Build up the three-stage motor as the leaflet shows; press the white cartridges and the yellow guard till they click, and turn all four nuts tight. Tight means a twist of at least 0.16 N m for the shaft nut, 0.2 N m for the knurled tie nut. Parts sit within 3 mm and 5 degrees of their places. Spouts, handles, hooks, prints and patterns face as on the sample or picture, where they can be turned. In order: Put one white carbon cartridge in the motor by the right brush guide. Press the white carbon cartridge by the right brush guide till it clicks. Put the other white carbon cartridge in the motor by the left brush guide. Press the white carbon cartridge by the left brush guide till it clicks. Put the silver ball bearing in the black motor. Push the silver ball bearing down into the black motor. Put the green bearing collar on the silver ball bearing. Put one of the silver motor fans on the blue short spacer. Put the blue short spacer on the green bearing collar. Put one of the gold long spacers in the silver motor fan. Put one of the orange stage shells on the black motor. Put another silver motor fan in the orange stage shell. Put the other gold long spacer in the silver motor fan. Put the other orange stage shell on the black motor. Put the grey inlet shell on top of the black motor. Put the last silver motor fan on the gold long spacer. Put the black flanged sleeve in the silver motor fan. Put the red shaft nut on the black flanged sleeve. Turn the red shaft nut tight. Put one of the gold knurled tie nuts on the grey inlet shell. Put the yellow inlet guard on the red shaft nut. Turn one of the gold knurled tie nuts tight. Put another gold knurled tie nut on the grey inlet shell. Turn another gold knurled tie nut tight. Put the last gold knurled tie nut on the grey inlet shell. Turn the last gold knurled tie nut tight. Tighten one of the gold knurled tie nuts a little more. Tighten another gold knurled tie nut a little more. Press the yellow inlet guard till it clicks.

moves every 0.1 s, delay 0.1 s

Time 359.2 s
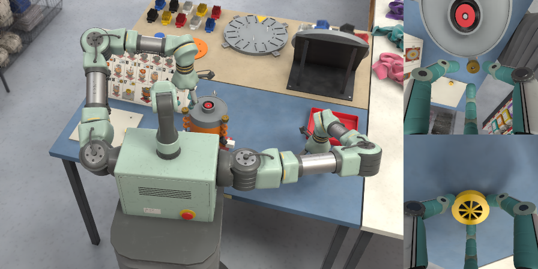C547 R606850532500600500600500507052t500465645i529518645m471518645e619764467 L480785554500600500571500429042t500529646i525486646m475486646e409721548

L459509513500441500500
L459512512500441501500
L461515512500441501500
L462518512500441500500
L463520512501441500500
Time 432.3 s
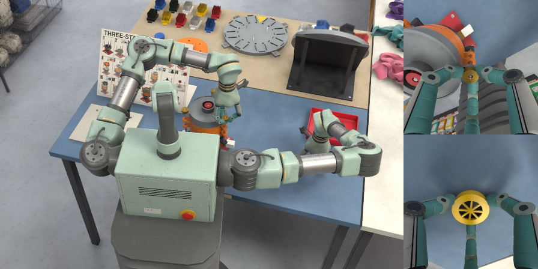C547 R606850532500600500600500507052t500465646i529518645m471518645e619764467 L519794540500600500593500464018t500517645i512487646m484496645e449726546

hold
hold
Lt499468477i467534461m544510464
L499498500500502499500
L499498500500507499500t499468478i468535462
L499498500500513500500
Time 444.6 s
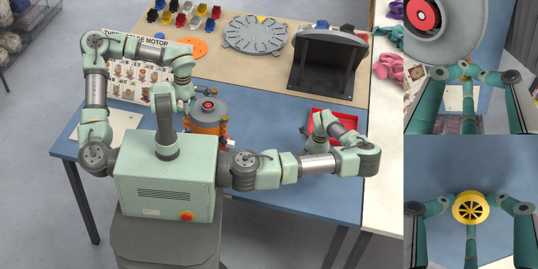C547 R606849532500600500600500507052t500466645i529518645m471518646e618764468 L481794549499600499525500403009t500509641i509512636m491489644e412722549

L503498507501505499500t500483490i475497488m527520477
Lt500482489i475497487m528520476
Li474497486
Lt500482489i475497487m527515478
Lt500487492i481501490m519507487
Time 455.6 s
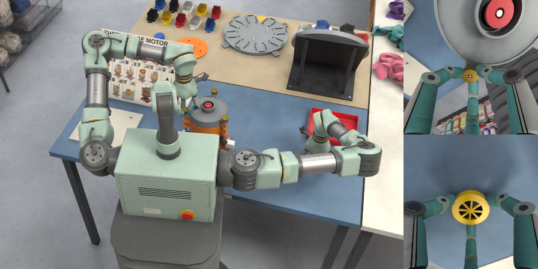C547 R606850532500600500600500507052t500465646i529518646m471518645e619764467 L482794551500600500590500455018t500516645i512486645m484496645e412723549

L499498500500504500500t498468477i472540461m545504465
Lt498468477i472541461m545503466
Lt498468477i472542461m545502466
L499498501500502500500t498468477m546502466
Lt498468477m546501466
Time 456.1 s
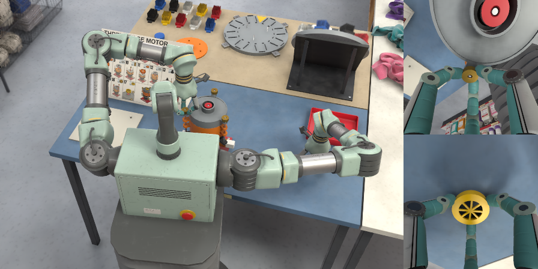C547 R606850532500600500600500507052t500465646i529518646m471518645e619764467 L482794551500600500587500451018t500516645i511486645m484497645e412723549

Lt498468478
Lt498475484i471534466m540507471
Lt499491496i488514492m515502493
L499496500500501500500t500501500i500500501m499500500
L499487500t500502500i502499500m499498500
L501478498500501500500t500502499i504499500m499497500
L514470494t500503499i504499499m499497499
L530469489t500505500i508500500m497493500
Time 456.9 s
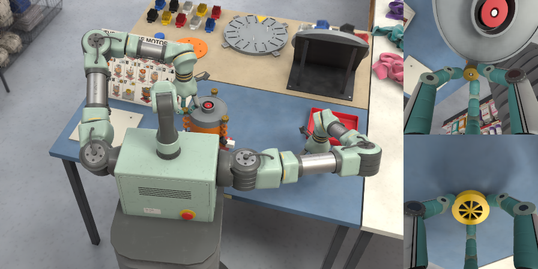C547 R606850532500600500600500507052t500465646i529518646m471518645e619764467 L482790551500600500587500450024t500520645i513484645m481496645e413720548

L549478483t500505501i508501501m497493501
L560488480i506502501
L566497478t500502501i504502501m499497501
L566501479m499498501
L557505481
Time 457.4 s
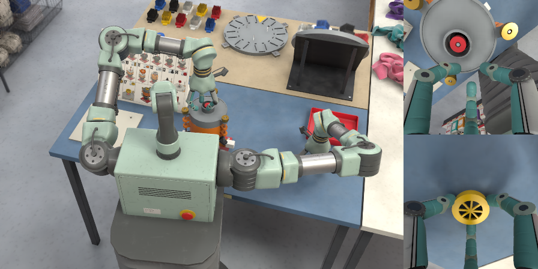C547 R606850532500600500600500507052t500465646i529518646m471518645e619764467 L500783546499600500587501450034t500525646i521486646m478489646e431717546

L545509484
L528514489
L513519494
L503522498
L499521499
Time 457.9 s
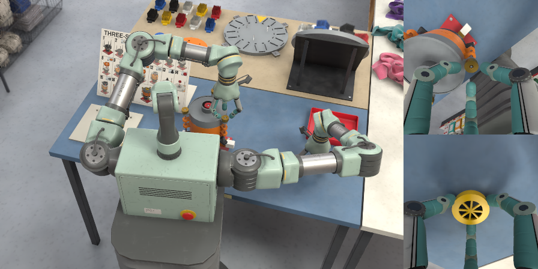C547 R606850532500600500600500507052t500465646i529518646m471518645e619764467 L518787540499600500587501450035t500526646i522487646m478488647e448720543

L498514499
L499507499
Rt501515495i475487489m522489491
hold
hold
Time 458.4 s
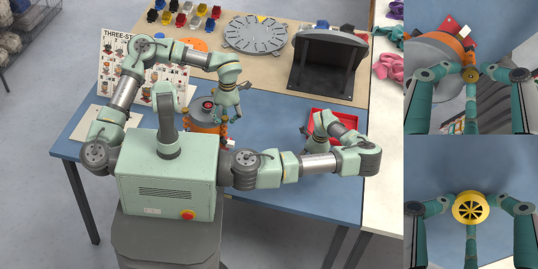C547 R606850532500600500600500507052t500465645i529518645m471518645e619764467 L519793540500600500587500450035t500526646i522487646m478488647e449724545

L498499499500501500500t500497500i497502500m504502500
Rt501516495i474486488m523489491 L498498499500502500500t500489500i491506500m509505500
L498498499500503500500t500493498i491506496m509505496
L499498499500503500500t500499500i498501500m502501500
Rt501516495i475487489 L499499499500503499500t500496498i495503497m506503497
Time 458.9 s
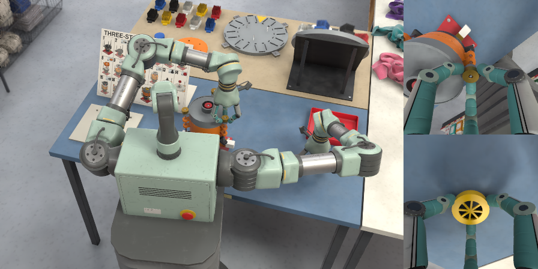C547 R606850532500600500600500507052t500465646i529518645m471518645e619764467 L518793540499600500586500449023t500519646i517490646m483491647e449724545

L499498499500504499500t500484493i481511490m519511490
L499498499500506499500t500475487i470518479m531517479
L499498499500509500500t500480490i475515484m526514483
L499498499500512500500t500479489i475516483m527514482
L499498499501514500500t500477487i473518480m530515479
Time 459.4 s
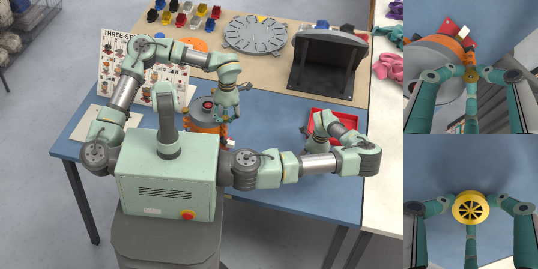C547 R606850532500600500600500507052t500465646i529518645m471518645e619764467 L519794540500600500582500443019t500518646i514490645m484493646e449724545

L498498499501515500500t500474485i471520477m534516475
L498498498500515500500t500473484i470521475m536516473
L498498498500511500500i471522475m536515473
Li472523475m536514473
hold
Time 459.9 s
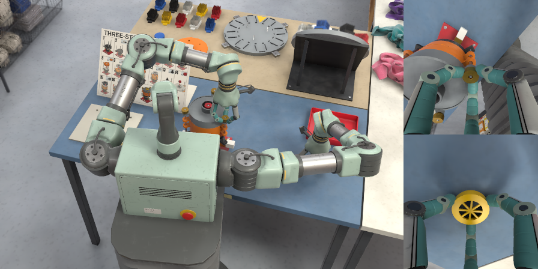C547 R606850532500600500600500507052t500465646i529518645m471518645e619764467 L519794540500600500570500428019t500517645i512488645m483495645e449724545

Rt501515495m523490491 Li472525475m536512474
hold
Li473526475m536511474
hold
Rt501516495i474486488 L499498499500502500500
L499498499500508500500i473527474m537510474
L499498499500513500500
Rt501515495i476486489 L499498499500512500500
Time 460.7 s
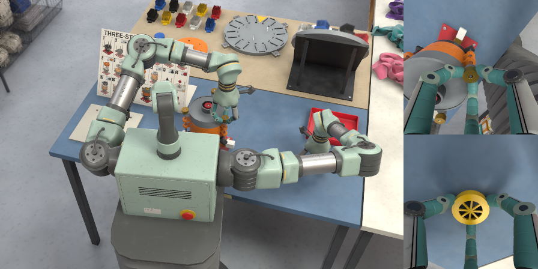C547 R606850532500600500600500507052t500465646i529518645m471518645e619764467 L518794540500600500566500425019t500517645i513488645m484495645e449724545

Li474529474m537508474
hold
Rt501516495i474486488
Lt499473484i475531474m538506475
hold
Rt501516495i475487489 L499498499500504500500t499468478i469534465m543509466
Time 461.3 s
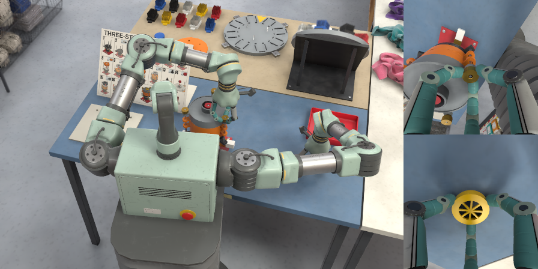C547 R606850532500600500600500507052t500465646i529518645m471518645e619764467 L518794540500600500560500420018t500517645i513487645m484496645e449724545

L499498499500508500500t499467477i468534462m544510464
L499498500500510500500t499467477i468535462
Lt499467477m544509465
Lt499467477i469535463
hold
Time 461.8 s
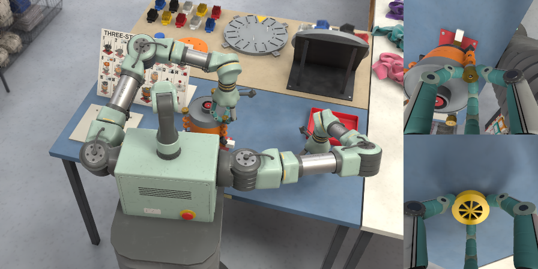C547 R606850532500600500600500507052t500465646i529518645m471518645e619764467 L518794540499600500553500415018t500517645i512487645m484496645e449724545

Lt499467477i469536462m545507465
Lt499467477i469537462
Lt499474484i471531470m538508473
Lt500490496i489511494m513504494
L500496499501500500500t500500499i500499500m498504500
L500488498t500501499i502498500m497502500
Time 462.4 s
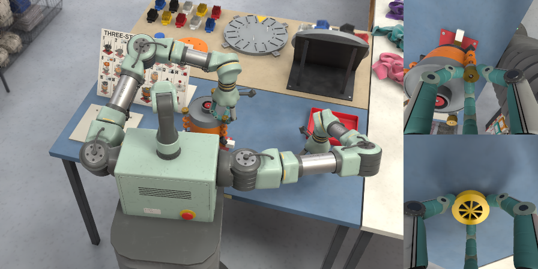C547 R606850532500600500600500507052t500465646i529518645m471518645e619764467 L518793540500600500553500415019t500519646i512488645m486491646e449724545

L499478501t500502499i504498500m497502499
L495470514500496499500t500503500i504498500m496502499
L490469531500490499500t500505501i507499501m494499500
L486478549500482500500i506501501m495496501
L483488561500477500500i505502501
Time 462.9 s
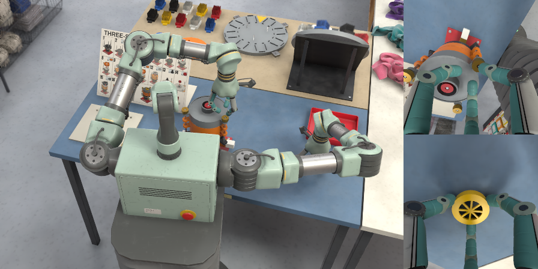C547 R606850532500600500600500507052t500465646i529518645m471518645e619764467 L517785546500600500558500418030t500524646i518485646m479492646e447720543

L483497567500474500500m499497500
L483501567500473500500t500501500i502501500m500498500
L484505558500475500500
L487508546501479500500
L491514528501486500500
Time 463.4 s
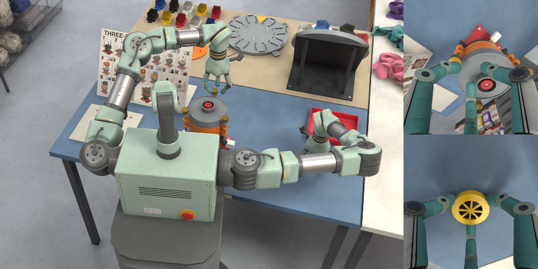C547 R606850532500600500600500507052t500465646i529518645m471518645e619764467 L510785574500600499584500446035t500526646i522487646m478488646e445723546

L495519514
L497522504
L498521500
L499514499
L499507498
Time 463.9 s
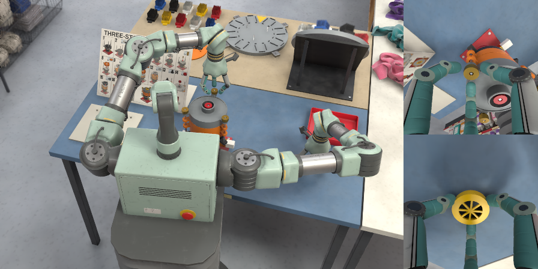C547 R606850532500600500600500507052t500465646i529518645m471518645e619764467 L509792578500600500587500451035t500526646i522487646m478488646e445728548

hold
hold
hold
L499498499500501500500t500497500i497502500m503501500
L499498499500502500500t500489500i491505500m509505500
L499499499500503500500t500494498i491505497m508504497
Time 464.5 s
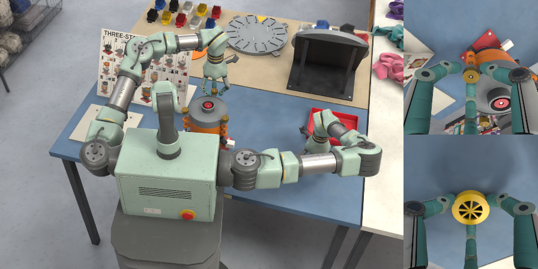C547 R606850532500600500600500507052t500465646i529518645m471518645e619764467 L510793577500600500587500451029t500522646i520489647m480489646e445729548

L498499498500503500500t500499500i498501500m501501500
L498499498500503500500t500498499i498501499m502501499
L498498498500503500500t500486495i484509492m516509492
L499498498500506500500t500476488i472516481m528516482
L499498499500509500500t500480490i475515484m525514485
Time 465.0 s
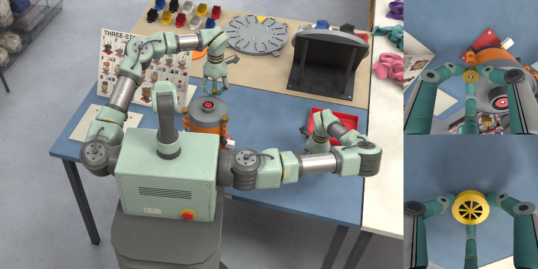C547 R606850532500600500600500507052t500465646i529518645m471518645e619764467 L510794577500600500585500447020t500518646i515491646m484491645e445729548

L498498499500512500500m524513485
L498498498500514500500t500479488i474517481m528514481
L498498498500515500500t500476486i472519478m532515478
L498498498500515500500t500473483i470521474m535516474
L498498498500511499500i471522475
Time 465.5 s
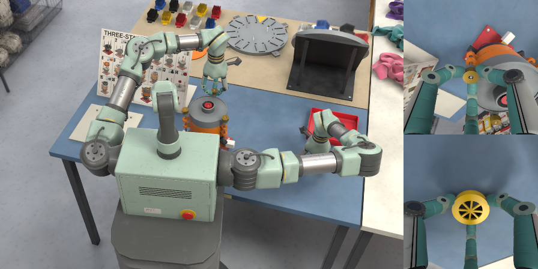C547 R606850532500600500600500507052t500465646i529518645m471518645e619764467 L510794578499600500575500434019t500517646i512489645m482493645e445729548

Lt500474484i472523475m536514474
Li473525475
L498498499500501500500
L498498499i473526475m536512475
hold
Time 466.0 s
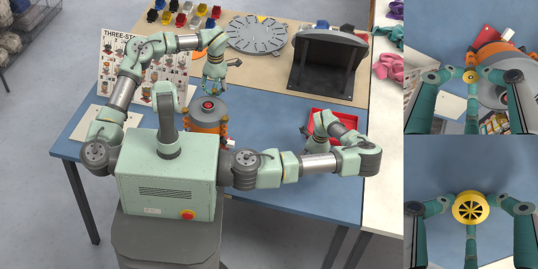C547 R606850532500600500600500507052t500465646i529518645m471518645e619764467 L510794577500600500570500428019t500517645i512488645m483494645e445729548

Li473527475m537511474
hold
L498498499500502500500
L498498499500508500500i474528474m537510474
L498498499500513500500
L498498499501512500500
L499498499501508500500t499474484i474529474m537508475
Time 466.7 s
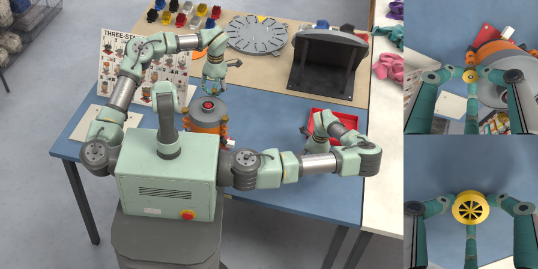C547 R606850532500600500600500507052t500465646i529518645m471518645e619764467 L509794577500600500565500424019t500517645i513488645m483495645e445729548

hold
Lt499473484i475530474m538507475
hold
Lt499473483i475530473m534513475
L498498499500503500500t499473484i471523474
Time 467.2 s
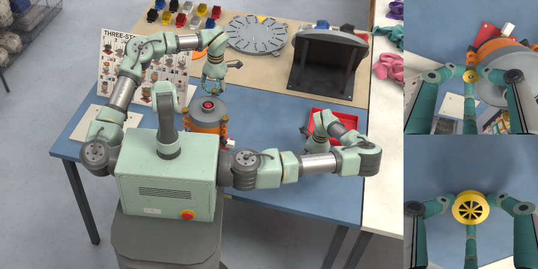C547 R606850532500600500600500507052t500465646i529518645m471518645e619764467 L510794577500600500561500420019t500517645i516494645m486489645e445729548

L498498499500508500500
L499498499500509500500t499473483i470520474m533515475
L499498499500508500500
hold
hold
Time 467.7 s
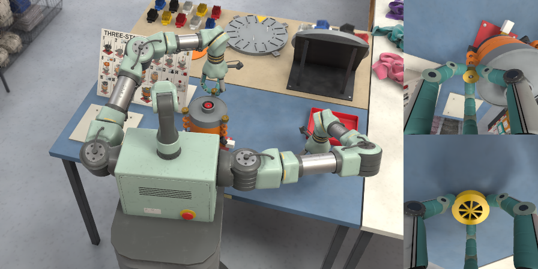C547 R606850532500600500600500507052t500465646i529518645m471518645e619764467 L510794577499600500555500416019t500517645i515494645m485490645e445729548

Li470521475m534515475
hold
hold
hold
L498498498
L497498498i470520475m534516474
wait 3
L498498498500505500500
L498498498500509500500
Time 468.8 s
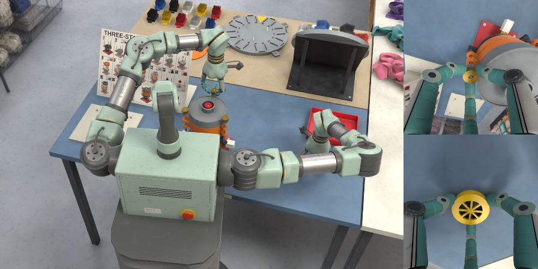C547 R606850532500600500600500507052t500465646i529518645m471518645e619764467 L510794577500600500554500416018t500517645i515493645m485490645e445728548

L498498498500509500500
hold
hold
hold
L497498498500505500500t500470480i467522470m538518469
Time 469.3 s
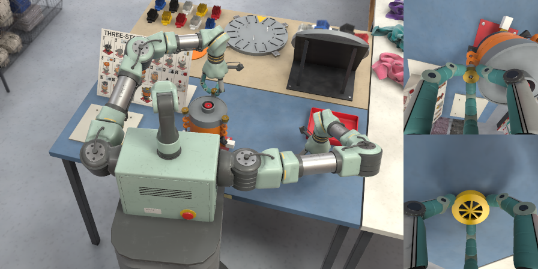C547 R606850532500600500600500507052t500465646i529518645m471518645e619764467 L510793577499600500548501412018t500517645i514492645m484491645e445728548

L497498498500509500500t500468478i464523466m540519465
L497498498500509500500t500467477i464524465m540519464
hold
Lm542518463
hold
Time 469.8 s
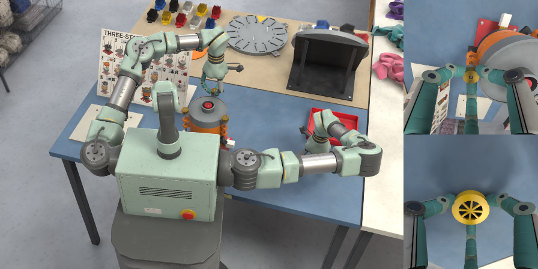C547 R606850532500600500600500507052t500465646i529518645m471518645e619764467 L510794577499600500541501409018t500517645i513491645m483493645e445728548

hold
L497498498500506500500
L497498498500509500500
L497498498500509500500
hold
Li466528465m543516463
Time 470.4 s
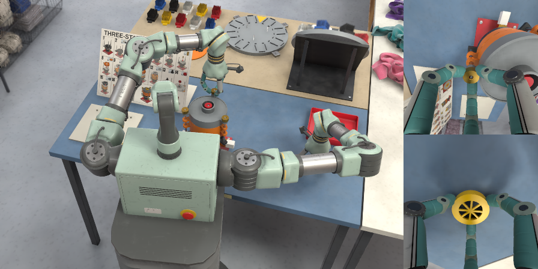C547 R606850532500600500600500507052t500465646i529518645m471518645e619764467 L510794577500600500535501406018t500517645i513490645m483493645e445728548

hold
hold
L497498498499506500500
Rt501515495m522490492 L497498498499510500500
Lt499467477i467529465m544514463
L496498498500506500500
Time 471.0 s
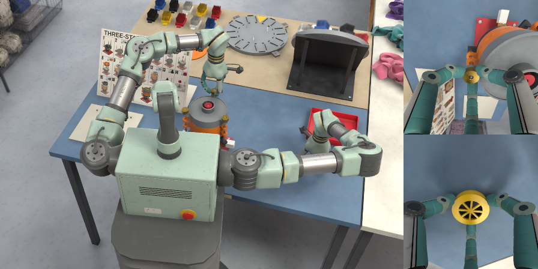C547 R606850532500600500600500507052t500465646i529518645m471518645e619764467 L510794577500600500530500405018t500517645i512490645m482494645e445728548

Rt501515495i474486488m522490491
hold
Lt499467477i468531464m544513463
hold
L499498499500504500500t499469479i468531466m541510467
